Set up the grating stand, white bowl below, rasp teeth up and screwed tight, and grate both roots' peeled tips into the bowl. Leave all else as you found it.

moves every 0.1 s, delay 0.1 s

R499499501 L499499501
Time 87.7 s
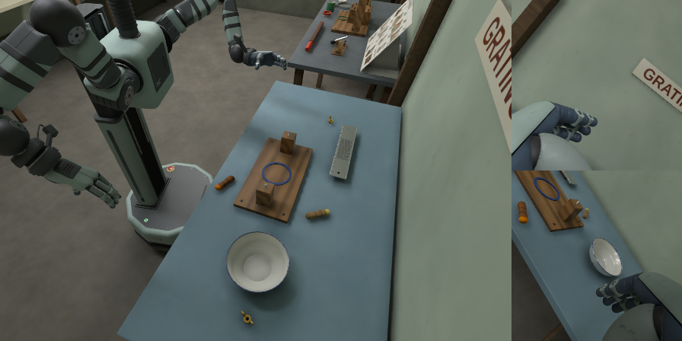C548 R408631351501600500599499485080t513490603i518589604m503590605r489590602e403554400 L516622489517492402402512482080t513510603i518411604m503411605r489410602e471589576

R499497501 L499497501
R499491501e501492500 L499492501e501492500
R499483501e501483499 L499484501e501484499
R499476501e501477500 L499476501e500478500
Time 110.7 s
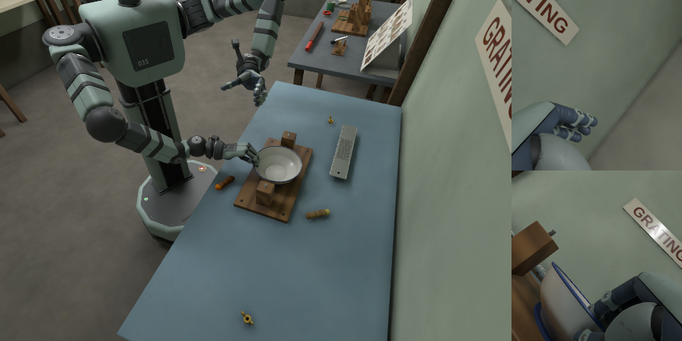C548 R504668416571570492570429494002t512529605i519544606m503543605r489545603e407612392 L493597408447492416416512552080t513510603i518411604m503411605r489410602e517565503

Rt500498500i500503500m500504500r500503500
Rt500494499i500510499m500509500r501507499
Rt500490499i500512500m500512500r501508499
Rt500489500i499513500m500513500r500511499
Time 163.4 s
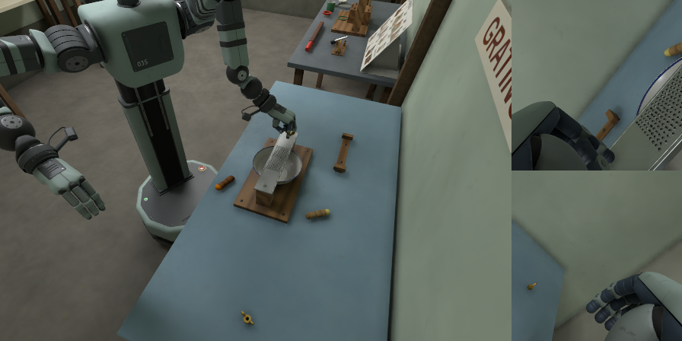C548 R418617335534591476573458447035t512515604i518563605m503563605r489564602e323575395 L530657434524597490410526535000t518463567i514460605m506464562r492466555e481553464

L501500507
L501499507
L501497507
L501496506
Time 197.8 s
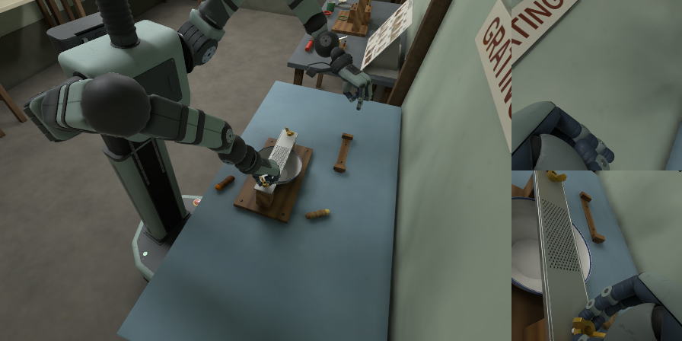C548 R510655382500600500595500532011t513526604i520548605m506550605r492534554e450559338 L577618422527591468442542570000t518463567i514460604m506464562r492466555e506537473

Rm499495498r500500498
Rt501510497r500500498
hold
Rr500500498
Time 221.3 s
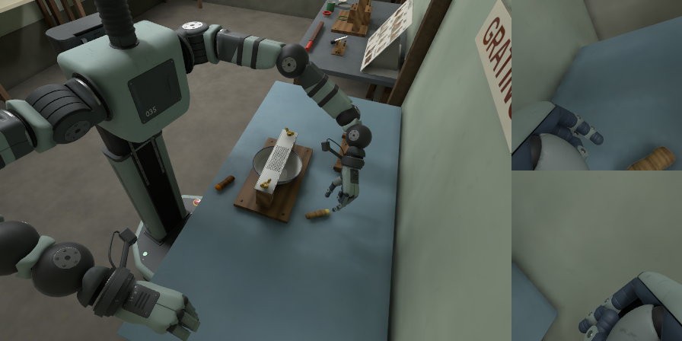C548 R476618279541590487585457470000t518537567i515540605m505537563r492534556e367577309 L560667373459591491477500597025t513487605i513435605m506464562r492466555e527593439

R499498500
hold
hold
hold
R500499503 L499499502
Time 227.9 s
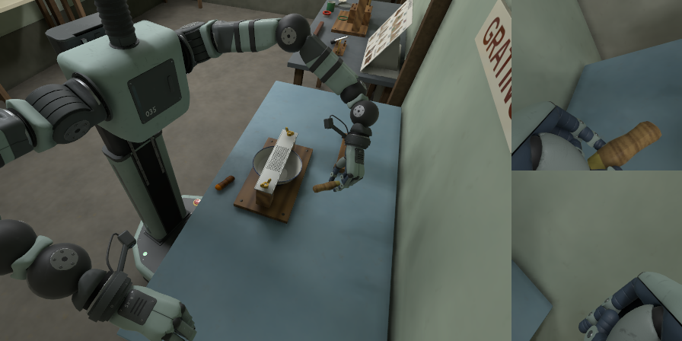C548 R476618278540591486585458469000t518537567i515540605m505537563r492534556e368576310 L557647373459591491480501598010t513477604i513447605m506463555r492464549e525575441

hold
L499499501
hold
hold
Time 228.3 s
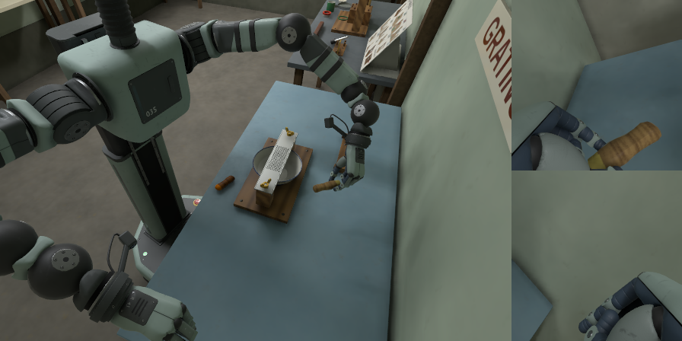C548 R476618278540591486585458469000t518537567i515540605m505537563r492534556e368575310 L557647373459591491480500598010t513477604i513447605m506463555r492464549e525574441

L499499500
hold
hold
hold
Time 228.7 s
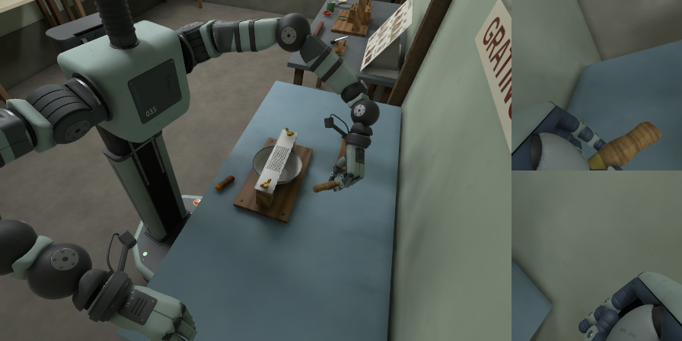C548 R476618278540591486585458469000t518537567i515540605m505537563r492534556e368575310 L557646372459591491480500598010t513477604i513447605m506463555r492464549e525575441

B499501501
B492505510
B480512527
B467519545
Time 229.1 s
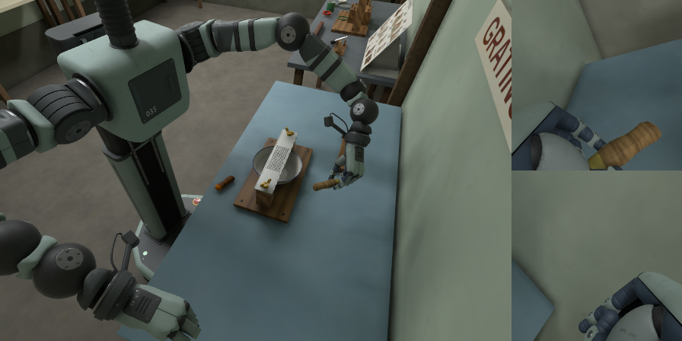C548 R478619280540591487586458470000t518537567i515540605m505537563r492534556e368576310 L557647376459591491478500598010t513477604i513447605m506462555r492464549e525575443

B458525557
B453527561
B456526557
B465520547
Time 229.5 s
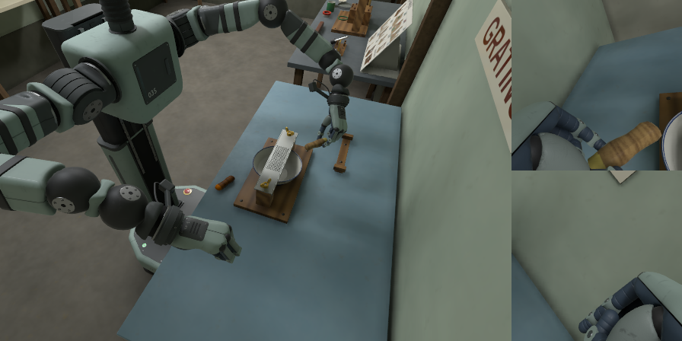C548 R492617314542591493589458485000t518537567i515540605m505537563r492534556e378576322 L555646422461590483462501593010t513477604i513447605m506462555r492464549e513574478

B479513530
hold
hold
hold
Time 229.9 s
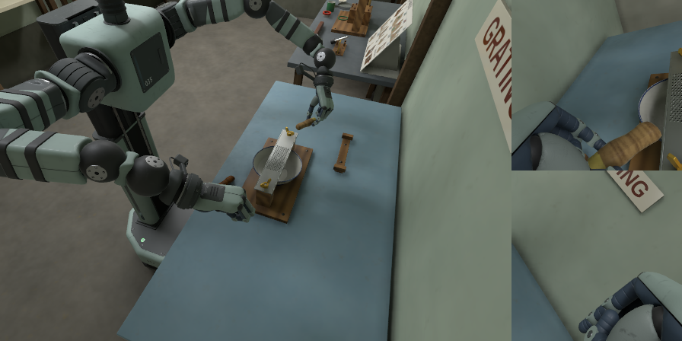C548 R497617328542591496590458492000t518537567i515540605m505537563r492534556e385575330 L551646440462590480455501590010t513477604i513447605m506462555r492464549e503575498

hold
hold
hold
hold
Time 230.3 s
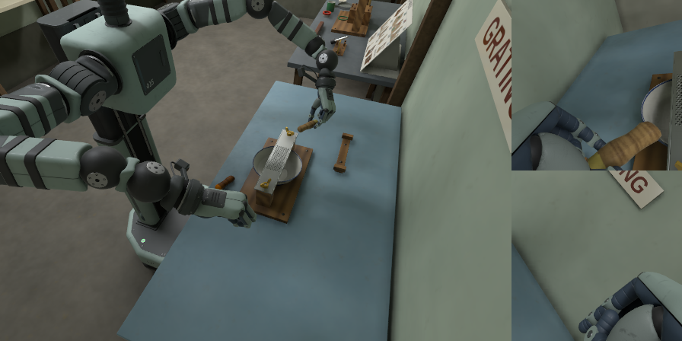C548 R497618327542591496590458491000t518537567i515540605m505537563r492534556e384576330 L552646439462591481456500590010t513477604i513447605m506462555r492464549e503574497

hold
hold
hold
hold
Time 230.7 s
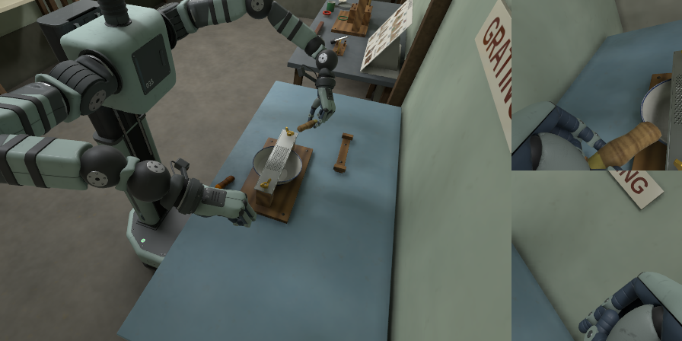C548 R497618327542591497590458491000t518537567i515540605m505537563r492534556e384575330 L552647439462591481456500590010t513477604i513447605m506462555r492464549e503575497

Rt503503502i499506502m500500502
Rt514514506i498529503m499503517r500499508
Rt523526506i501556495m498532541r498512533
Rt526535500i504570478m498577531r495551544
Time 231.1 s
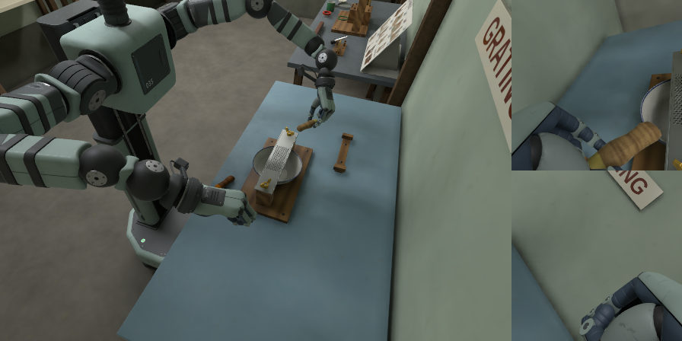C548 R497618327542591496590458491000t525544572i513554608m505537573r492533560e384576330 L551646439462591481456500590010t513477604i513447605m506462555r492464549e503575497

Rt518537491i507554476m499585508r494586519
Rt508529485i508532478r495578494
Rt502516488i506514487m501522488r498545480
Rt498507493i503504496m501505496r500512490
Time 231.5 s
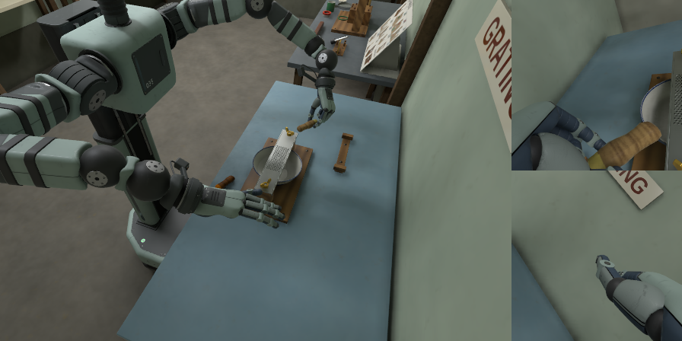C548 R497618327542591496590458491023t550583565i520615587m503622593r485614589e384575330 L552646439462591481456500590010t513477604i513447605m506462555r492464549e503575497

Rt501500500i500484508m500490506r500498501
Rt502497503i498462511m500470510r502479512
Rt503495505i497454502m500458506r503460510
Rt504495503i498468496m500460496r503456503
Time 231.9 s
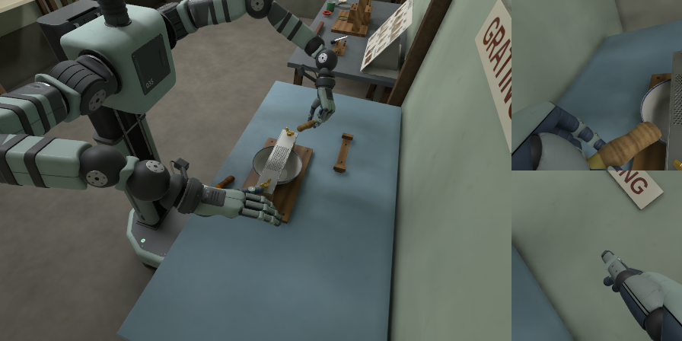C548 R497618327542591496590458491000t550585564i521592596m504604600r486608592e384575330 L552646439462591481456500590010t513477604i513447605m506462555r492464549e503575497

Rm500476494r502466494
Ri500495497
Rt501499501m500496498
Rm500498498
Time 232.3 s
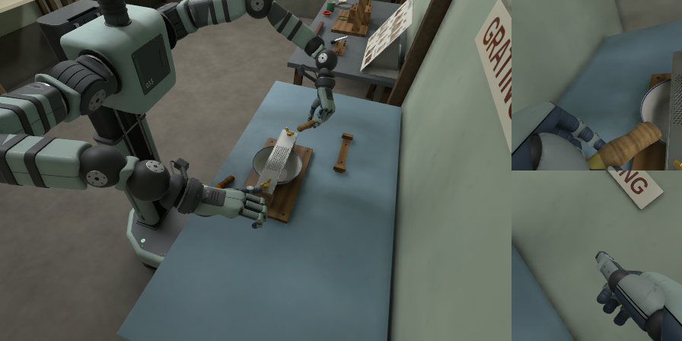C548 R497618327542591496590458491000t554581566i519569589m504572595r489567589e384575330 L552646439462591481456500590010t513477604i513447605m506462555r492464549e503575497

R504497509508500499500 L495493495496498506500
R511495519519500498500 L491484487490495515500
R516494525525500497500 L488479483487493521500
R518494527527499497500 L488478482486493523500i501507498
